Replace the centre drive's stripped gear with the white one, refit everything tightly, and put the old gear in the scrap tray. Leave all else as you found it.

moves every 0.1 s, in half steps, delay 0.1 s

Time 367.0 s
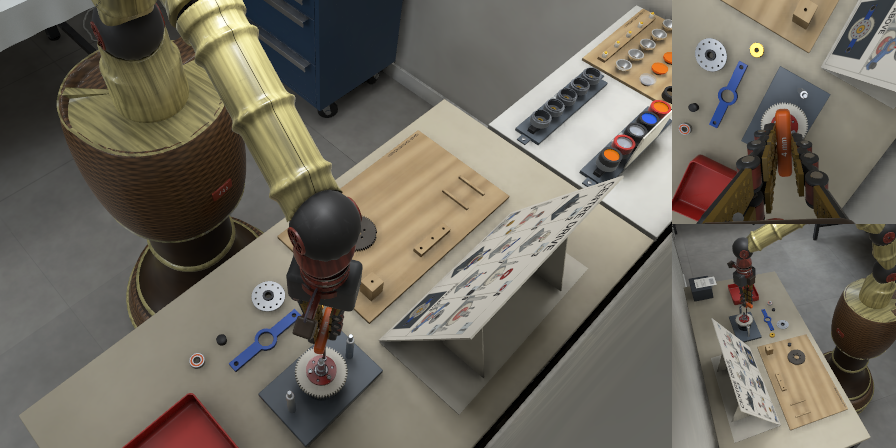C556 R500707344500600500594500465015e445596423

R498500503498628499500
R498500503498628499500
R499500502498626499500
R499500502500626500500
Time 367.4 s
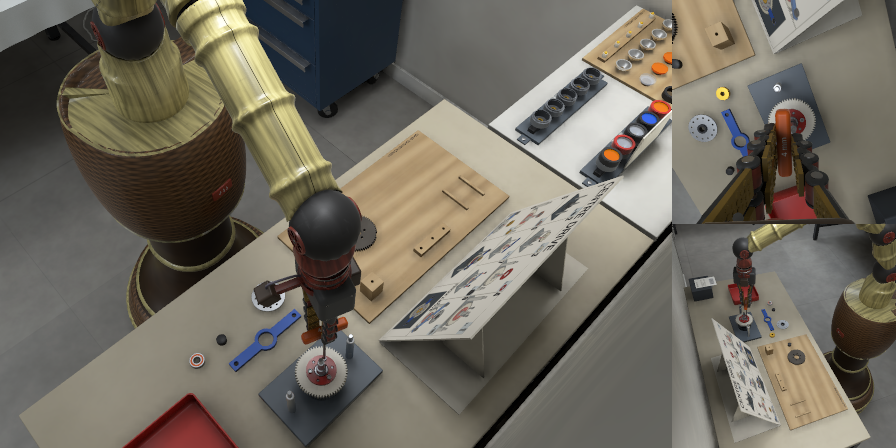C556 R500707344500600500533500405015e445596423

R499500502500628500500
R499500502498628499500
R498500503498628499500
R498500503498626499500
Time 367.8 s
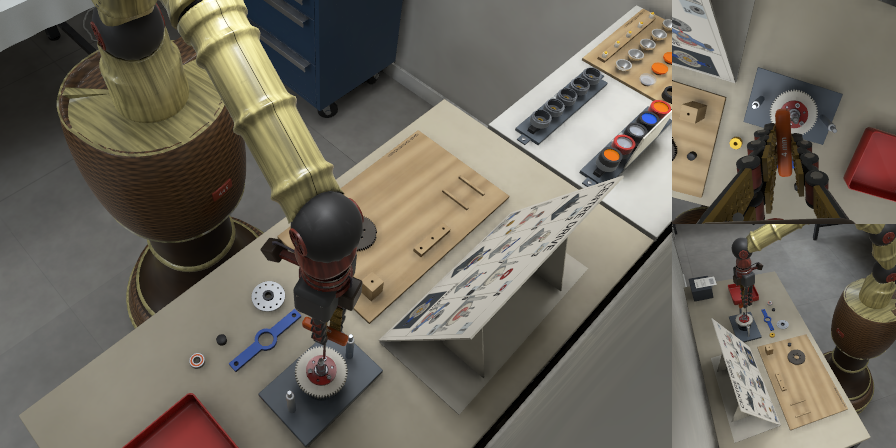C556 R500707344499600500448500415015e446596423

R498500503498626499500
R499500502498628499500
R499500502498628499500
R499500502498628499500
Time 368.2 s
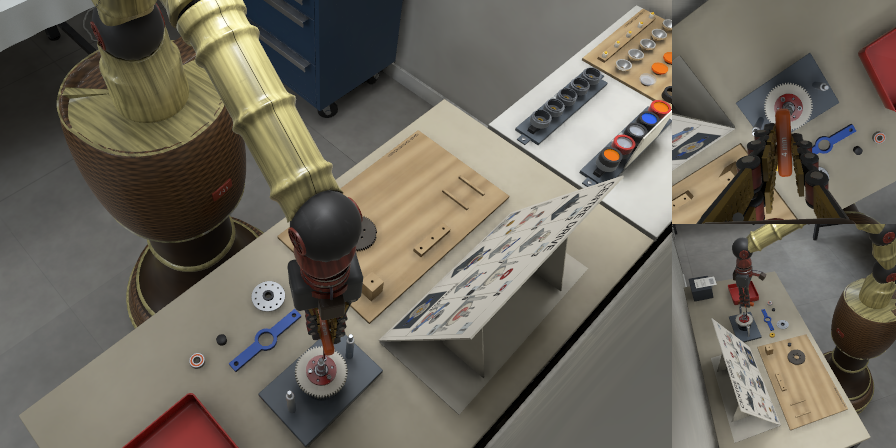C556 R500707344499600500400499498015e446596423

R499500502498628499500
R499500502498628499500
R498500503498626499500
R498500503498626499500
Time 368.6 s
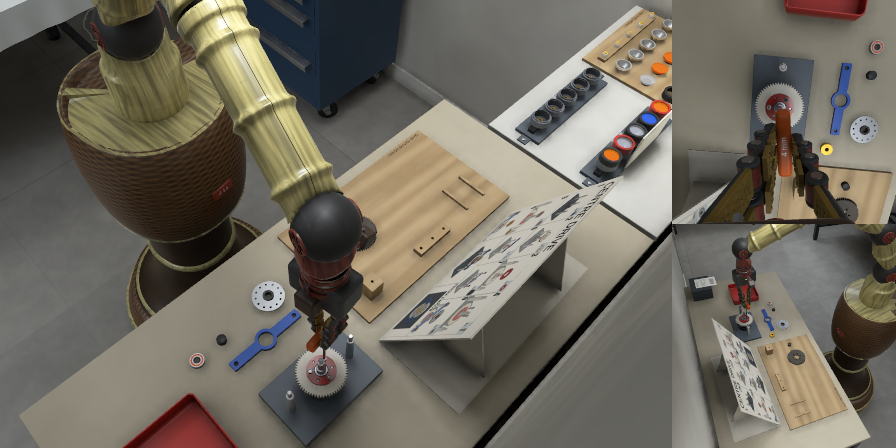C556 R500707344499600500427499569015e446596423

R498500503498628499500
R499500502498628499500
R499500502498628499500
R499500502500618500500
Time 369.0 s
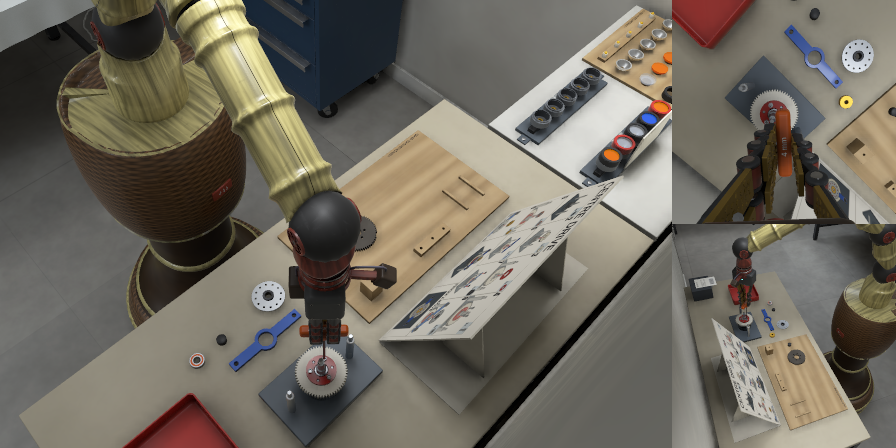C556 R500707344500600500507500600015e445596423

R499500502500578500500
hold
hold
R498500503497502501500
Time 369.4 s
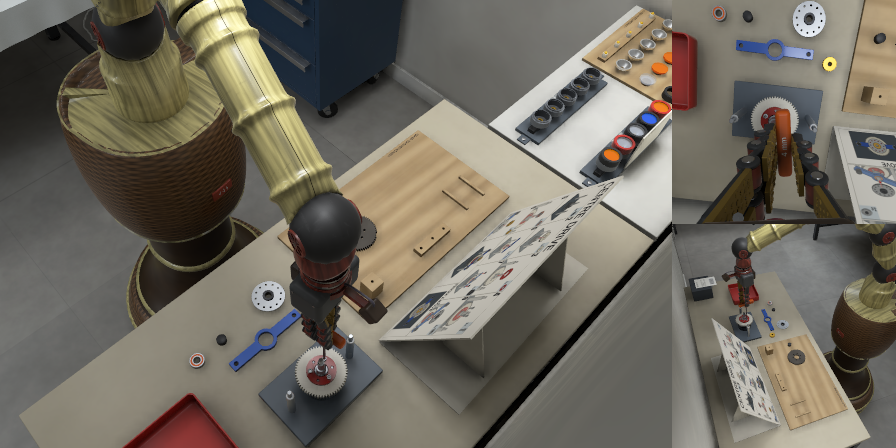C556 R500707344500600501559500581015e446597423

hold
hold
R499492502500490500500
R499484502500474500500
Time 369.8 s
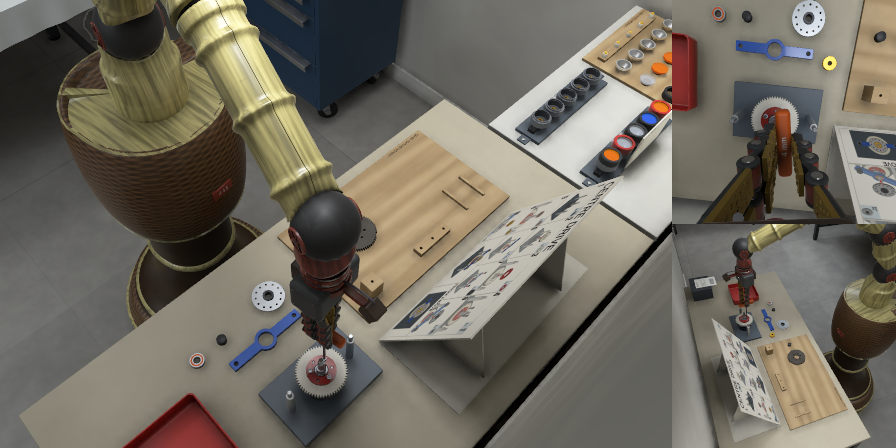C556 R500707344500600500559500581015e445596423

R499484502500440500500
R498488503500406500500
R497496505502386501500
R498496503502380501500
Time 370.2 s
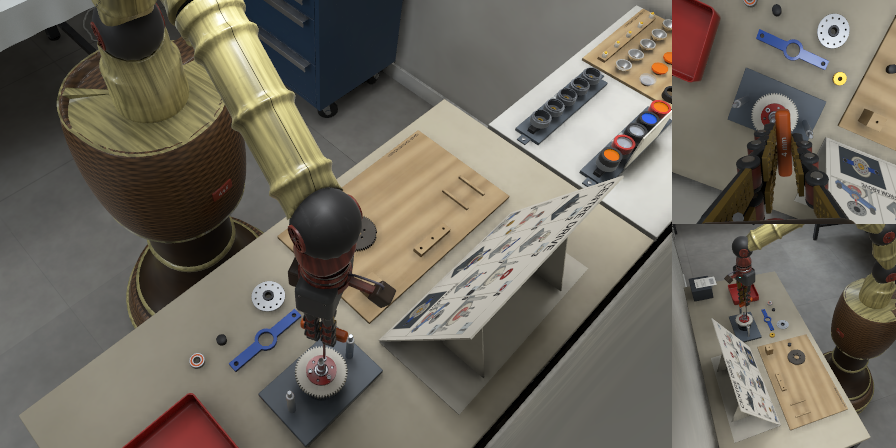C556 R500706344500600500524500597015e445596424

R501498503502380501500
R501496503500380500500
R498496503500380500500
R498496503500380500500
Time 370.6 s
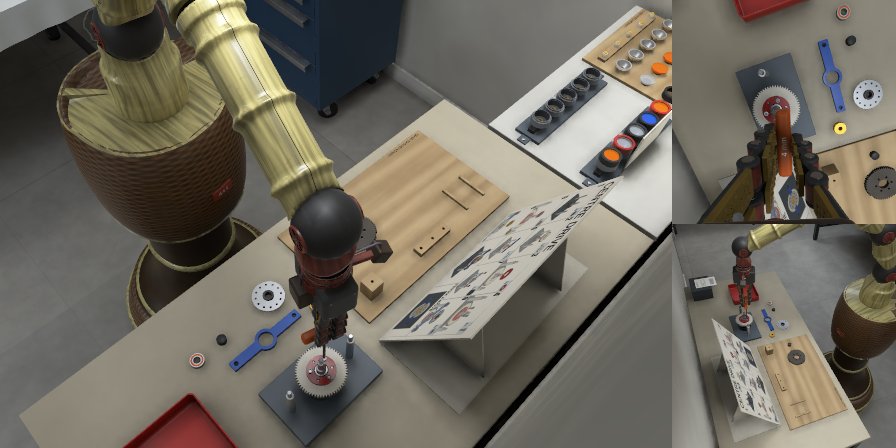C556 R500706344499600500443500582015e445596424

R498496503502382501500
R499498502502382501500
R499498502502380501500
R499498502500380500500
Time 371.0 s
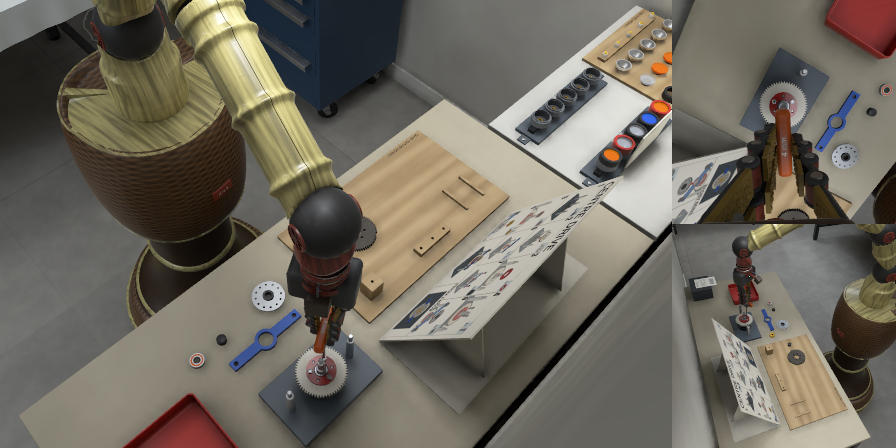C556 R500706344499600500401499513015e445596424

R499496502500380500500
R498496503500380500500
R498496503500380500500
R500496504502380501500
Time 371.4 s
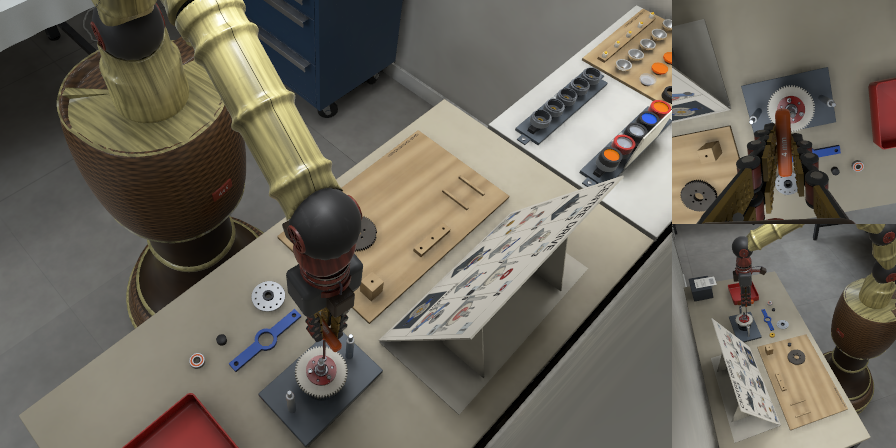C556 R500706344500600500433500426015e445596424

R501496503502380501500
R501498503500380500500
R499498502500382500500
R498496503500382500500
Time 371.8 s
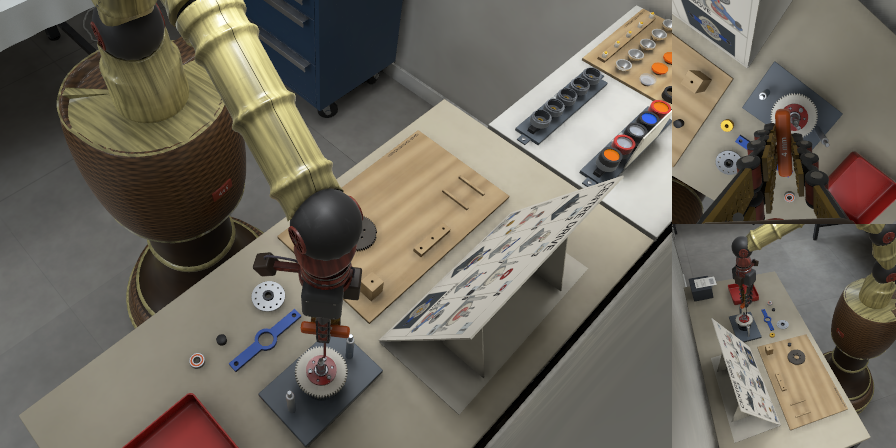C556 R500706344500600500511500401015e445596423

R499494502500380500500
R499496502500380500500
R499498502500380500500
R498498503500386500500
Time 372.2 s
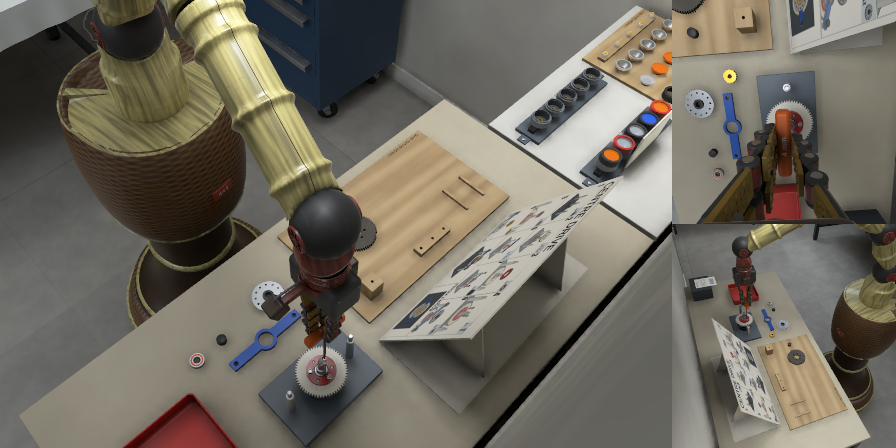C556 R500706344500600500581500442015e445596423

R498498503500410500500
R498498503500440500500
R501502503500470500500
R501504503
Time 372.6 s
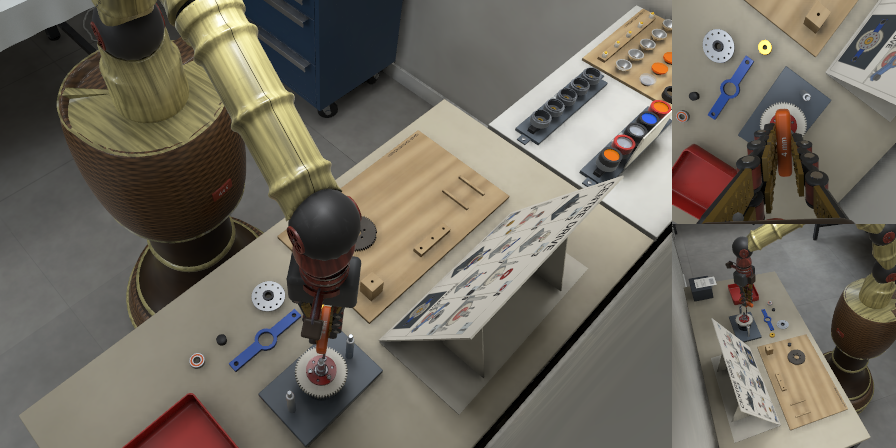C556 R500706344500600500600500492015e445596423

R501504503500498500500
hold
hold
R498500503500550500500
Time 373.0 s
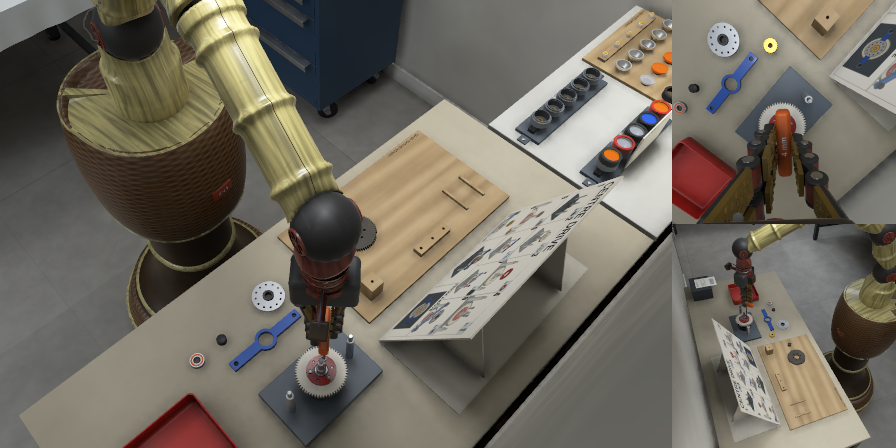C556 R500707344499600500600501497015e446596423

R498500503498598499500
R498500503498624499500
R499500502498626499500
R499500502500628500500
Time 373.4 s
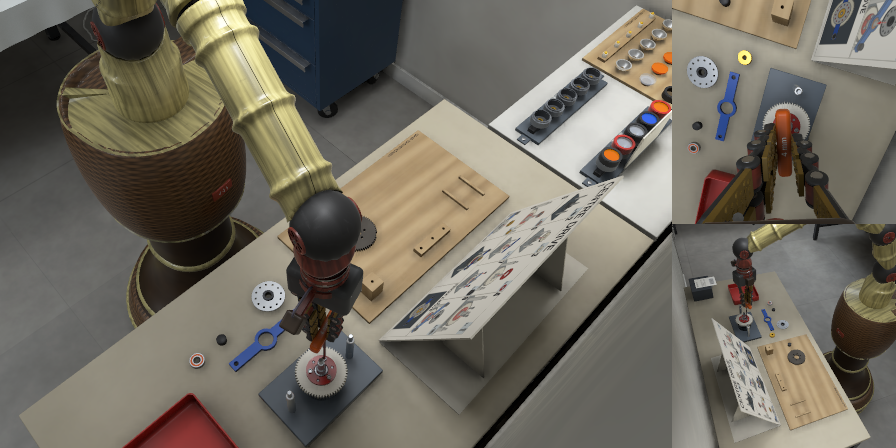C556 R500707344500600500578500437015e445596423

R499500502500628500500
R498500503498628499500
R498500503498626499500
R498500503498626499500
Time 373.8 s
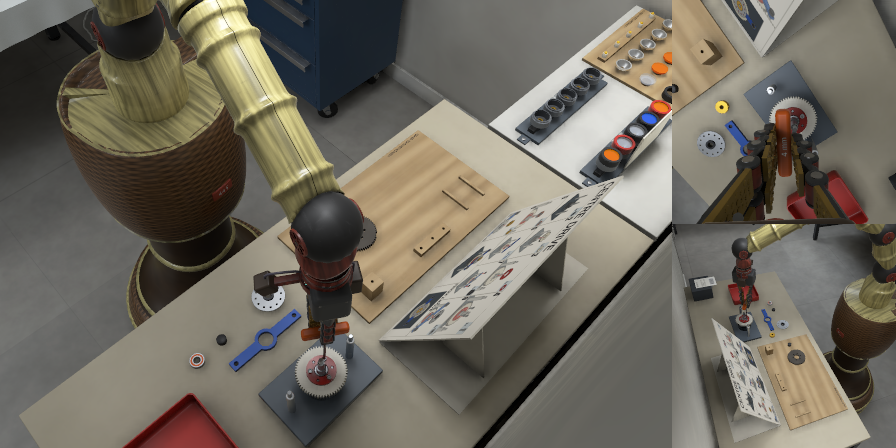C556 R500707344499600500500500400015e446596423

R499500502498628499500
R499500502498628499500
R499500502498626499500
R499500502498626499500
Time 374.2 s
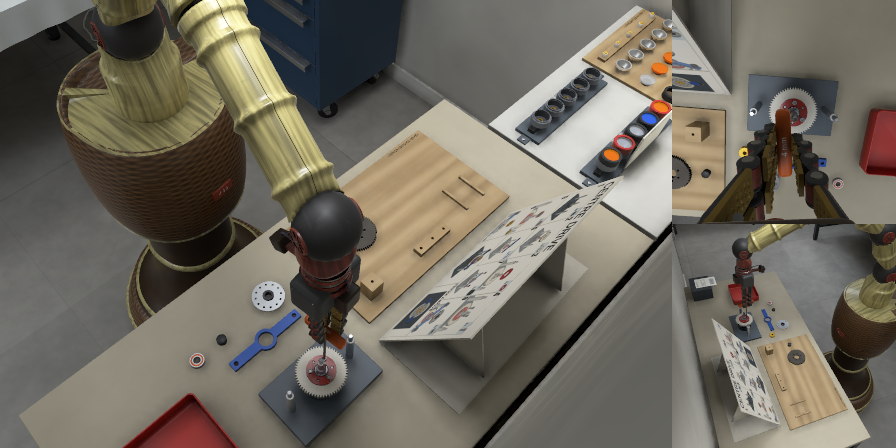C556 R500707344499600500430499429015e446596423

R498500503498628499500
R498500503498628499500
R498500503498626499500
R496500502498626499500
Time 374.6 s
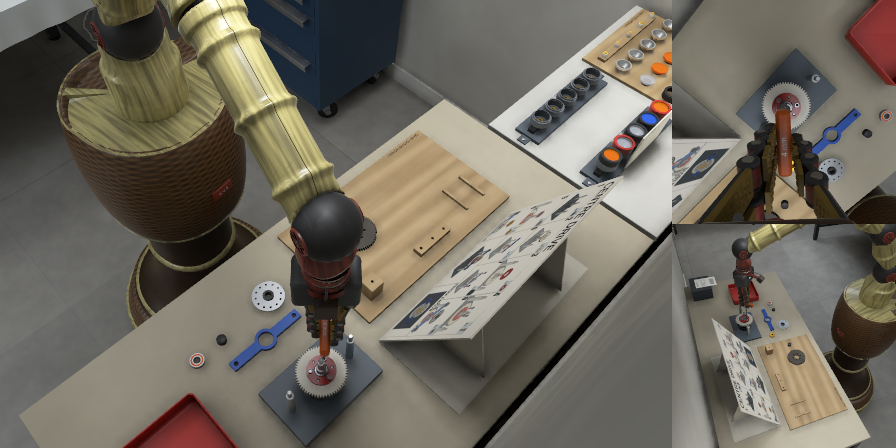C556 R500707344499600500400499509015e446596423

R498500503498628499500
R498500503498628499500
R499500502498626499500
R499500502498626499500
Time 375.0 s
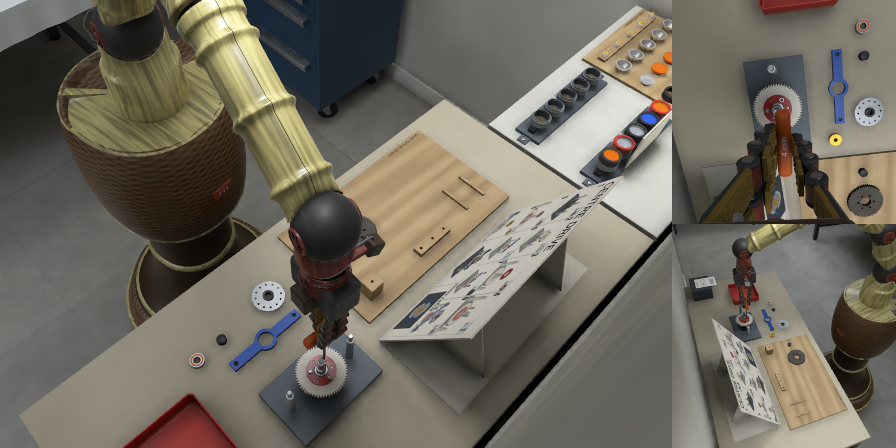C556 R500707344500600500444500583015e446596423

R499500502498626499500
R499500502498628499500
R498500503498620499500
R498500503500578500500
